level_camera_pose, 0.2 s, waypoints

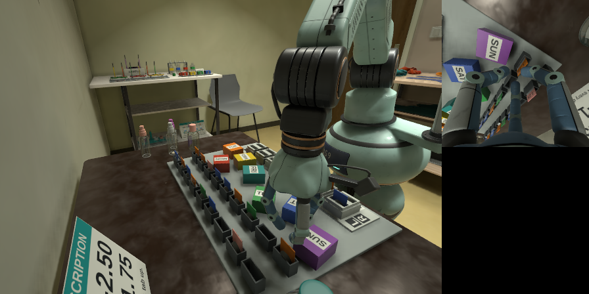R 117 287 302, 1 100 1, -90 1 -43, 23, tips 0 -20 147, 16 10 146, -17 10 147. Base. Camera 376, -1 40 92, 100 3 0
R529572326501600501410501457023t500500500i500500500m500500500 B500500500

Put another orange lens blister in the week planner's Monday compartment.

R527572323500600500410500456022 B499500500
